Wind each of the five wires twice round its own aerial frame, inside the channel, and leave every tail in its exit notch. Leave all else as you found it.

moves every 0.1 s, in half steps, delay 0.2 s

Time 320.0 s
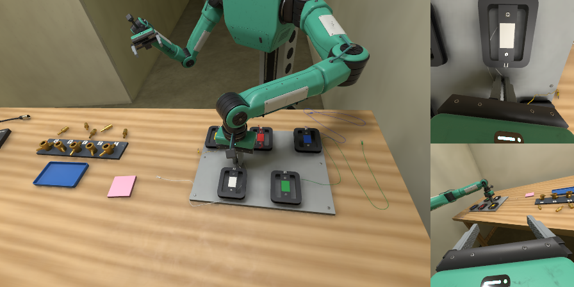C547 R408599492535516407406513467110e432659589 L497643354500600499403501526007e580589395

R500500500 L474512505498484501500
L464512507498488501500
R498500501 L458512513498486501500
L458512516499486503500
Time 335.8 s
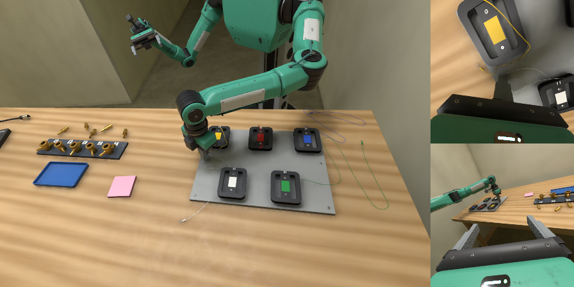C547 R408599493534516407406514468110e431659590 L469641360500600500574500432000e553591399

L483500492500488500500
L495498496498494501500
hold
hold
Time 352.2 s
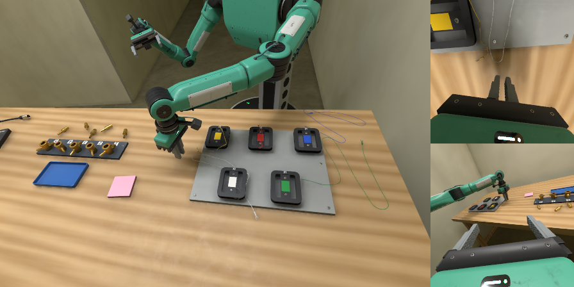C547 R408599493534516407406514468110e431659590 L449638364499600500459500409012e531586408

L547508488500474500500
L532508493500480500500
L516508499500488500500
L507504500
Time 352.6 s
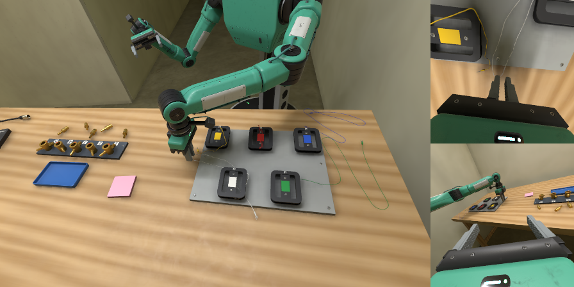C547 R408599492534516407406514468110e431659590 L459640361500600500477500403012e542588403

R501498502 L504502502
L501504502
L501510502
L501514502
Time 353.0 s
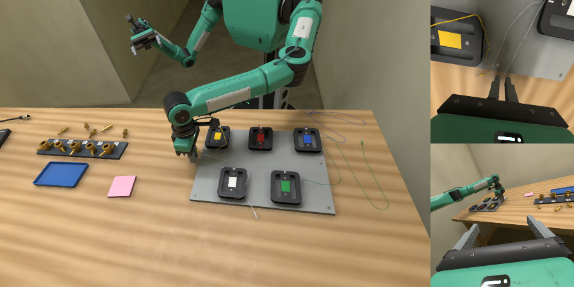C547 R408599492534516407406514468110e431659590 L461642360500600500482500402012e544589402

L503514501
L501508502
L499502503
L493500504501506502500
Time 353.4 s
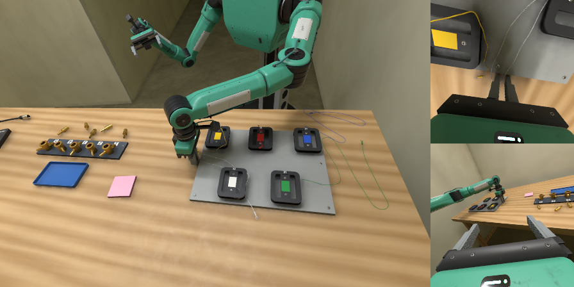C547 R408599492534516407406514468110e431659590 L461645360500600500482500402012e544590402

L487498506501512504500
L484498506501514504500
L486498504501512504500
L491498504
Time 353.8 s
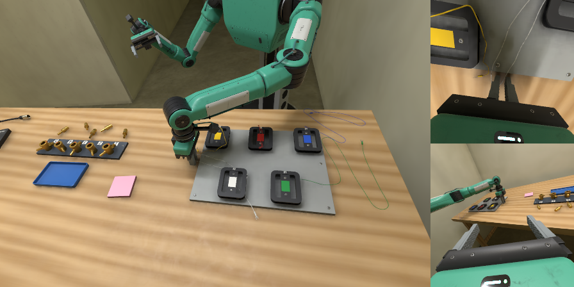C547 R408599493534516407406514468110e431659590 L459645361499600500478500403012e543591403

L498498504501502502500
hold
hold
hold
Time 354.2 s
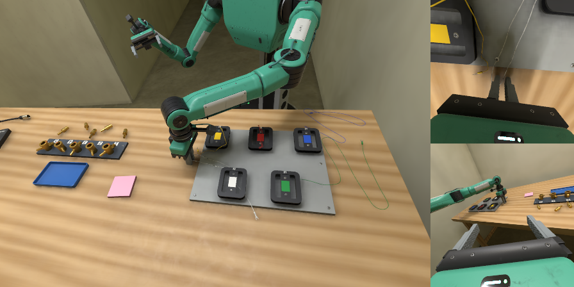C547 R408599493534516407406514468110e431659590 L456646361497600501472500404012e541591403

L492496506502508506500
L481496511502514511500
L478496510503514508500
L479498512502510503500
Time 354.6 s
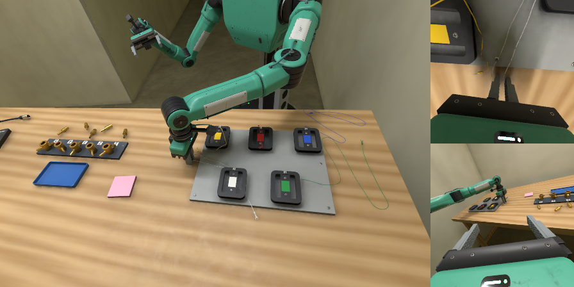C547 R408599493534516407406514468110e431659590 L456645362495600502470500405012e541591403

L479498512499508503500
L481498511499508503500
L484496508501506502500
L487496506501504502500
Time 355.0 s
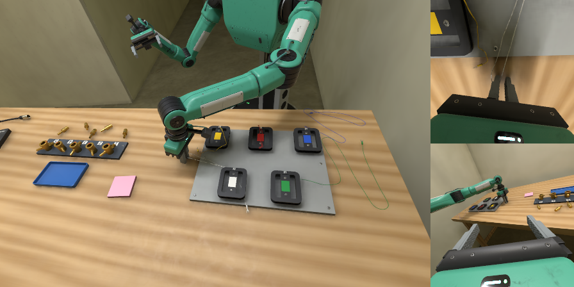C547 R408599493534516407406514468110e431659590 L451645364491600503462500408012e538591405

hold
L491498508
R501500502
R499498503
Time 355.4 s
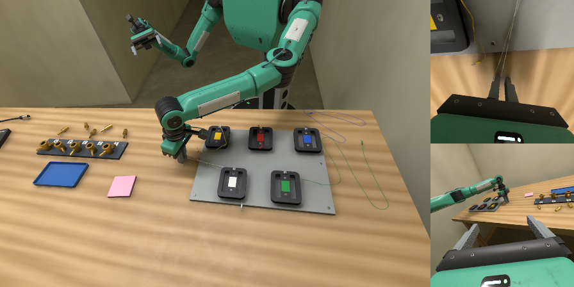C547 R408599492534516407406514468110e431659590 L449645364491599504459500409012e536591406

R499498503 L492498510
L496498508
hold
L503496501
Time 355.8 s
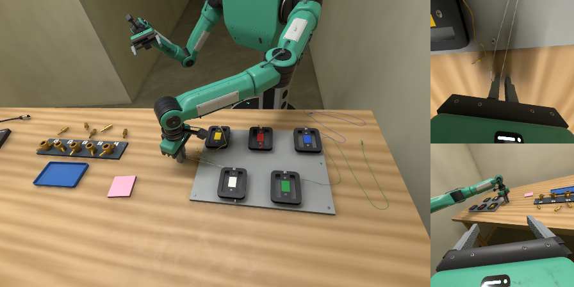C547 R408599493534516407406514468110e431659590 L448645364491599504458500409012e535591406

R503498501
R503498501 L506498498
R501498502 L503498501
hold
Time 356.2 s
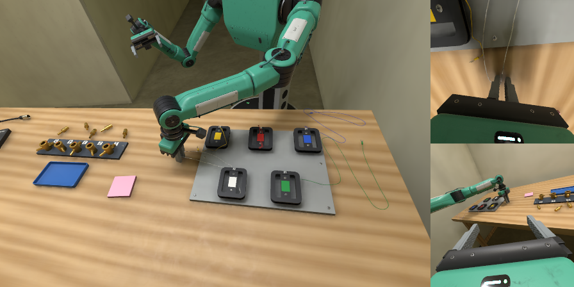C547 R408599493534515407406514468110e431659590 L447645365490599504459500409012e535591406

R501498502
hold
L503498501
hold
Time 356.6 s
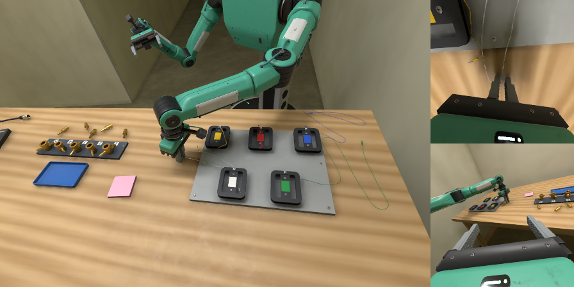C547 R408599493534515407406514468110e431659590 L447645365490599504459500409012e535591406

L496498505
R503498501 L487498509
L481498511
L481498511
L482496512
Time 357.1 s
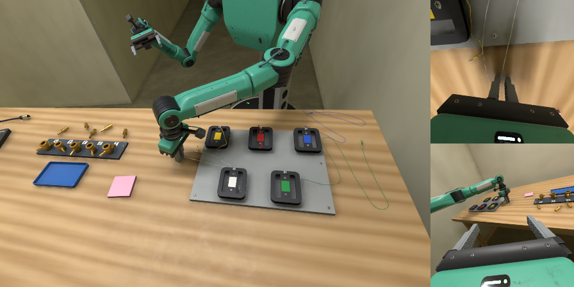C547 R408599493534516407406514468110e431659590 L446645365490599504459500409012e533591407

L483496511
L485498510
L488498508
L493498504
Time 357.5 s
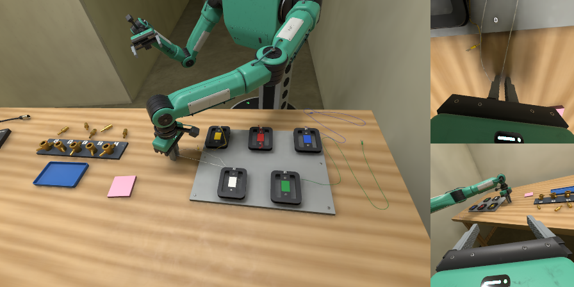C547 R408599493534516407406514468110e431659590 L441645368490599504459500409012e528590410

hold
hold
hold
hold
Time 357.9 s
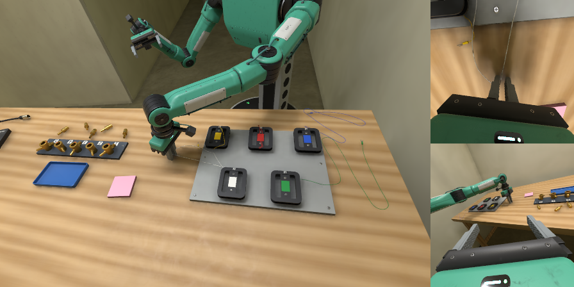C547 R408599493534515407406514468110e431659590 L439645368490599504459500409012e526590412

hold
L509500499495498489500
L514500496492496481488
L509498499494498487500
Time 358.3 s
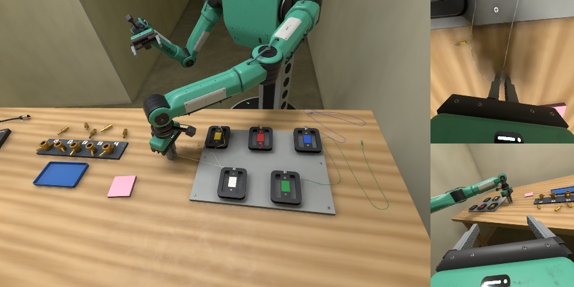C547 R408599493534515407406514468110e431659590 L439645368490599504459500409012e526590412

hold
L506498501499500498500
hold
hold
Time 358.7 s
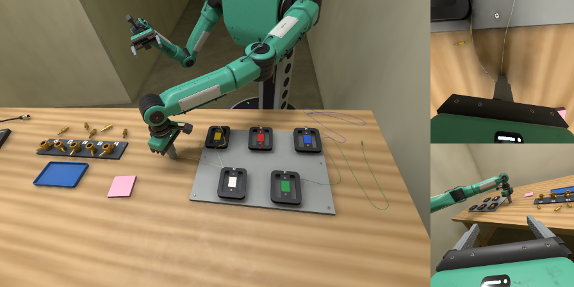C547 R408599493534515407406514468110e431659590 L441645367499600500460500408000e522588415

hold
hold
L496488505498500501500
L491480508497500502500
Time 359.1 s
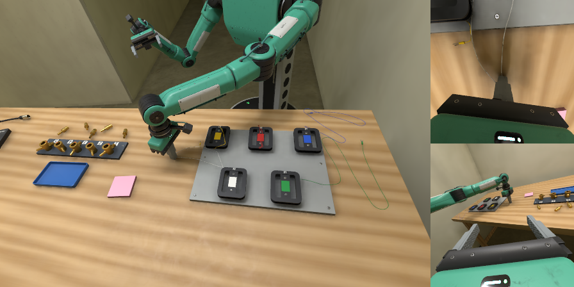C547 R408599493534515407406514468110e431659590 L441645367500600500460500408000e521588415

L491474508
L496470505499500503500
L494468506
L496470508
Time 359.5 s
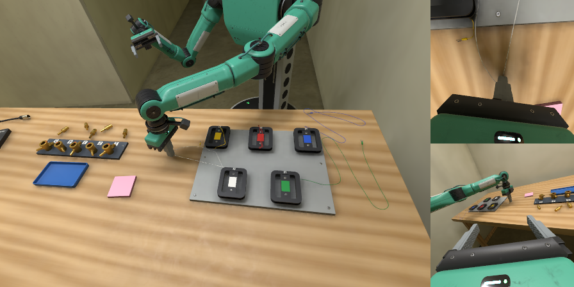C547 R408599493534515407406514468110e431659590 L439641368499600498460498408000e521587415

L496480508
hold
hold
hold
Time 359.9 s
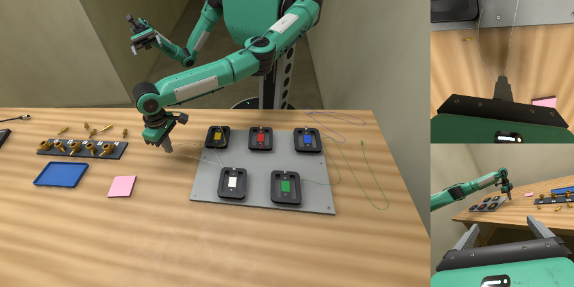C547 R408599492534516407406514468110e431659590 L439637368499600498460498408000e521584415

hold
hold
L481500486492494513500
L466502463482486524500
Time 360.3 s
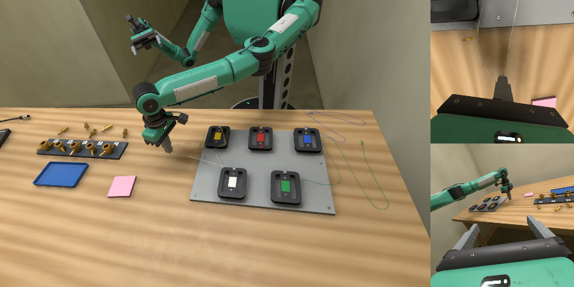C547 R408599492534516407406514468110e431659590 L439637368499600498460498408000e520584415

L465500451481484529500
L468496445481484529500
L471496442481482529500
R499500503 L477498443484480530500
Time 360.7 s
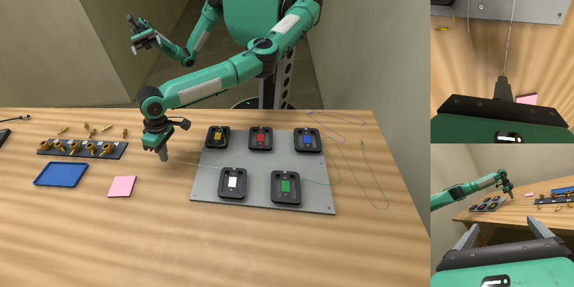C547 R408599492534516407406514468110e431659590 L435637357486598485472482406000e522585414

L480496441484480530500
L485494438482480531500
L489494437483480533500
L496496436485480532500
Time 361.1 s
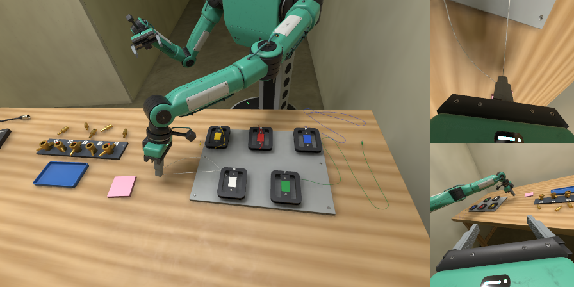C547 R408599492534516407406514468110e431659590 L434637342473591469492466406000e525586412

L502496434485480532500
L509494431485480532500
L517490428485480532500
L526486427487478531500
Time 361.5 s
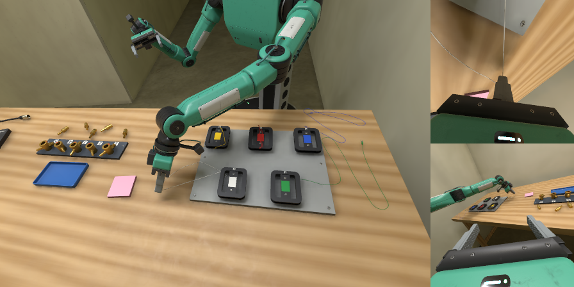C547 R408599493534516407406514468110e431659590 L437637327462580454515456411000e531589409

L538482427490476528500
L548482425492476527500
R499498503 L564486426496474527500
L572492431499474524500
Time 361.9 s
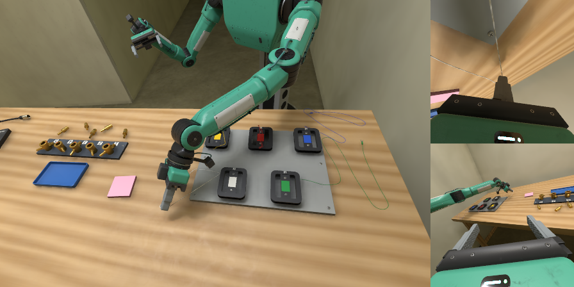C547 R408599493534516407406514468110e431659590 L445634311458569441540455420000e538591405

L580502439505474518500
R500500500 L587508447510474515500
L590512459515472512500
L588512470519472511500
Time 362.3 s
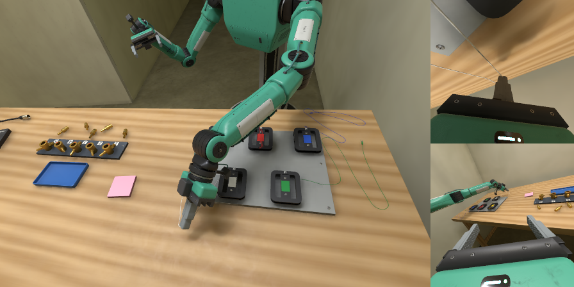C547 R408599493534515407406514468110e431659590 L462634298461565434561464429000e547592401

L577510482521474510500
L569506492523474509500
L565502500526474507500
R501498502 L562500507527474504500
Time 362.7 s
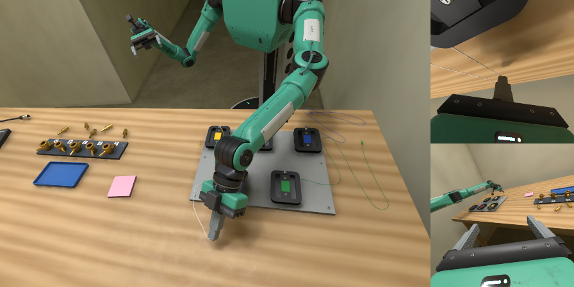C547 R408599493534516407406514468110e431659590 L479637292469572438576480439000e555592399

L558498512527474504500
L553500515527476504500
L543500517523478502500
L533500514517482501500
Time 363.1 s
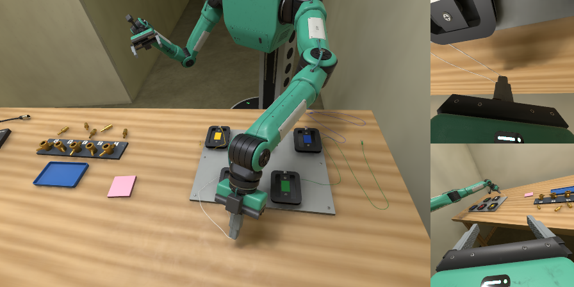C547 R408599492534516407406514468110e431659590 L492637294477582448588494452000e560590397

R501498502 L518498509
hold
L505498504
hold
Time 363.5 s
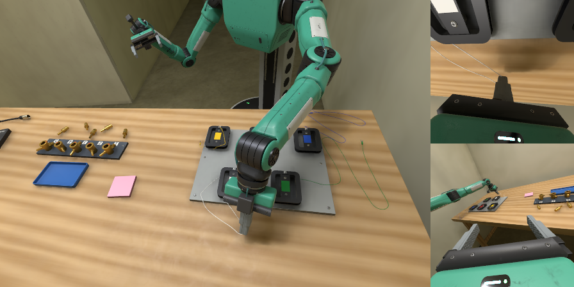C547 R408599492534516407406514468110e431659590 L497637296481587455592500461000e562589397

hold
hold
L503496498
L506496494498500501500
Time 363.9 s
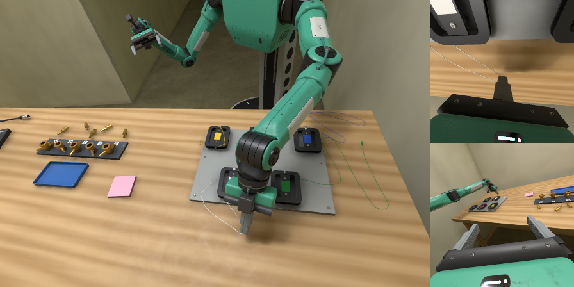C547 R408599492534516407406514468110e431659590 L498637296481587455592500461000e563589397

L509498492496498501500
L502498503500500500500
L503498505500500500500
R503498501
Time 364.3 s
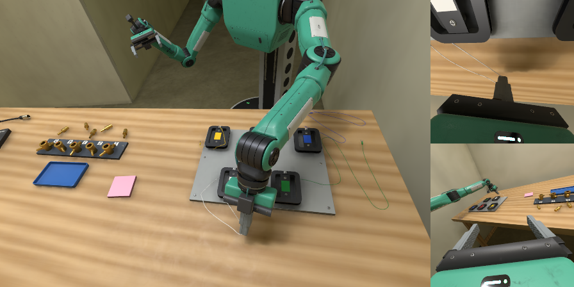C547 R407599493534515407406514468110e431659590 L497637296481587454592500461000e562589397

hold
L501496502
R501498502
L509498503502494499500
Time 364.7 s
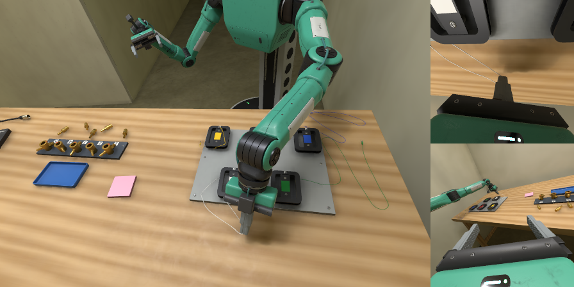C547 R408599492534516407406514468110e431659590 L497637296480587455592500461000e563589397

L530500509510484501500
L544500516519478499500
R501498502 L546498522523474499500
L545500528523474499500
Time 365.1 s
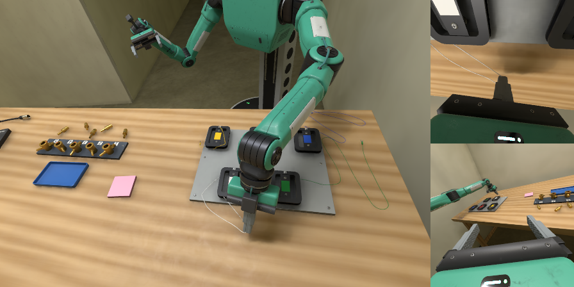C547 R408599492534516407406514468110e431659590 L500638298483589458595502468000e564589397

L543502532525474498500
R504498502 L539502534527474497500
L536502536526474495500
R501498502 L532502537523476494500
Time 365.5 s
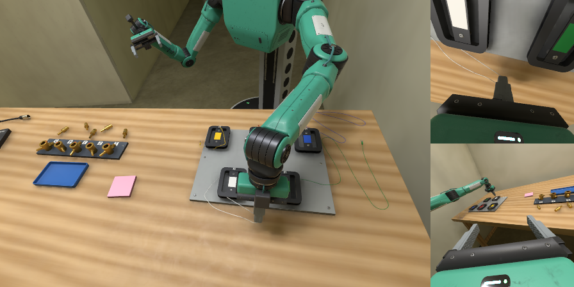C547 R408599492534515407406514468110e431659590 L507638304490596473599507487000e566587396

L527502530518480495500
L521496524514484496500
L519484521511486495500
L517480518508488494500
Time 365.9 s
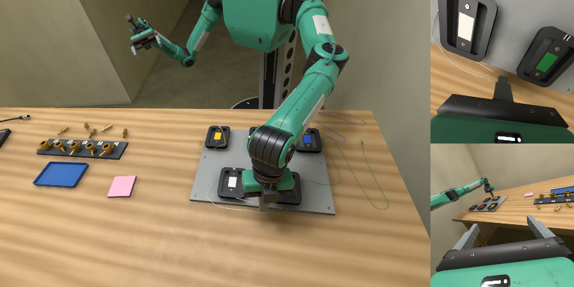C547 R408599493534516407406514468110e431659590 L512638311495599488600506504000e566587396

L512486511
R503498501 L512494511505492497500
L517498522511482495500
L518500534513470494500
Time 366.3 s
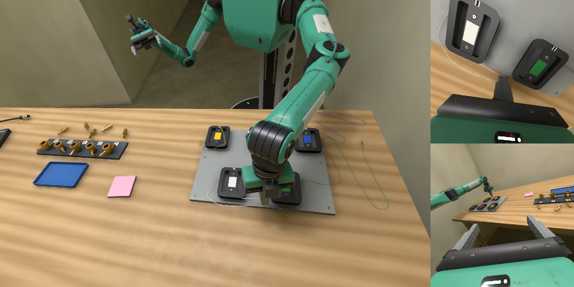C547 R407599493534516407406514468110e431659590 L512636314497600493599504511000e566585396

L514500539507464496500
L509498539502462499500
L505498540502462499500
L502500539502464499500
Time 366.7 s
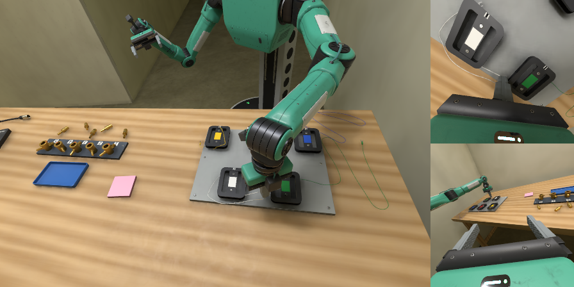C547 R408599492534516407406514468110e431659590 L513636321500600498594501533000e570586395

L498502537502464499500
L494504535502464499500
L496506529502470499500
L498506523502480499500
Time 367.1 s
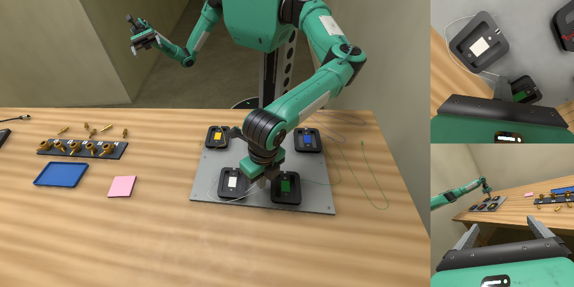C547 R408599492534516407406514468110e431659590 L512637328499600498582502558000e578588395

L503502515503490498500
hold
hold
hold
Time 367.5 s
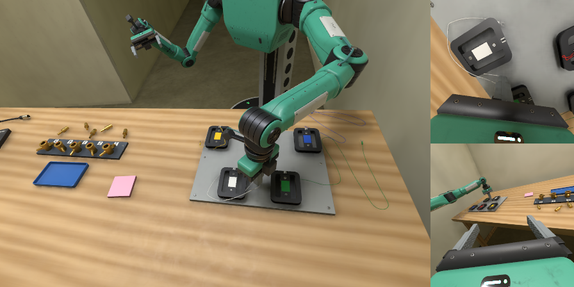C547 R408599492534516407406514468110e431659590 L510638331499600498573502568000e579590395

L503502505
L501506502501502497510
L501506502
L501502504502500499500
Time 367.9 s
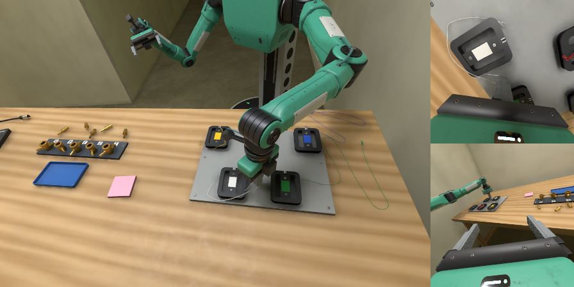C547 R408599492534516407406514468110e431659590 L510638331500600499573501568000e579590395

hold
L499494503500500500506
R501498502 L497480499
L496464498
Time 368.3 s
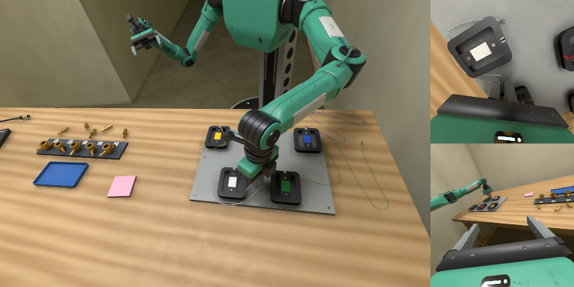C547 R408599492534516407406514468110e431659590 L510639331500600499573500568016e578590395

L497456499
L501460502
L501474502
hold
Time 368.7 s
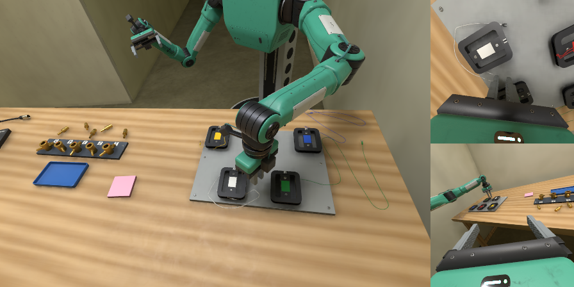C547 R408599492534516407406514468110e431659590 L509632330500600499573501568016e576587395

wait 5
L499496503
hold
hold
hold
L469498487491486508500
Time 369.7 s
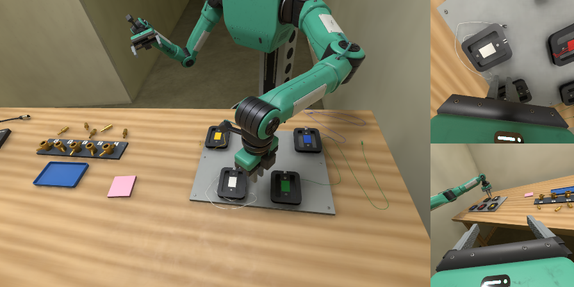C547 R408599492534516407406514468110e431659590 L509630330500600499573500568016e576586395

L438498469483472514500
L428502464479468516500
L430504463481466518500
L431510462481466518500
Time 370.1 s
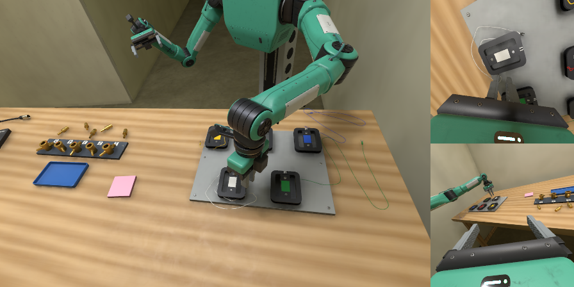C547 R408599492534516407406514468110e431659590 L500630326494599491563511577016e571586395

L435514464481468518500
L451514473483476514500
L469512482487484509500
L483506492493492504500
